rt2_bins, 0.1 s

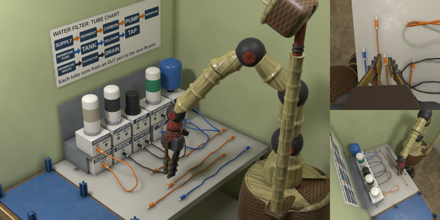R 465 216 89, 1 17 -99, 99 -11 -1, 20. Camera -545 1661 1418, 50 -70 -50, -81 -58 0

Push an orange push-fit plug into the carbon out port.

0 128 125 125 128 127 130 216
